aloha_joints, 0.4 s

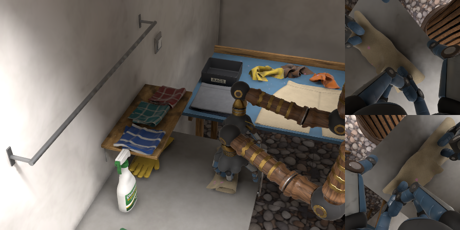R joints -24 -5 29 105 14 -105 -5, 485 -244 956, -5 20 -98, 100 5 -5, 109, tips 0 -97 179, -25 0 113, 0 31 179, 7 0 165. L joints -85 4 55 97 12 -92 34, 472 -92 949, -3 -27 -96, -100 -4 5, 110, tips 0 97 179, -26 0 113, 0 -32 179, 6 0 164. Torso joints 665. Base. Camera 279 1205 2206, 27 -76 -59, -95 -32 -1
[-1.485, 0.065, 0.965, 1.691, 0.203, -1.614, 0.588, 0.56, 0.000, 0.097, 0.179, -0.026, 0.000, 0.113, 0.000, -0.032, 0.179, 0.006, 0.000, 0.164, -0.411, -0.083, 0.513, 1.839, 0.244, -1.833, -0.087, 0.56, 0.000, -0.097, 0.179, -0.025, 0.000, 0.113, 0.000, 0.031, 0.179, 0.007, 0.000, 0.165, 0.665, 0.000, 0.000, 0.000]

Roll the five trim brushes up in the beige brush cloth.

[-1.498, 0.042, 0.954, 1.701, 0.225, -1.609, 0.624, 0.56, 0.000, 0.097, 0.179, -0.026, 0.000, 0.113, 0.000, -0.033, 0.179, 0.007, 0.000, 0.165, -0.410, -0.107, 0.506, 1.855, 0.256, -1.828, -0.079, 0.57, 0.000, -0.098, 0.179, -0.026, 0.000, 0.114, -0.001, 0.035, 0.180, 0.007, 0.000, 0.164, 0.665, 0.000, 0.000, 0.000]
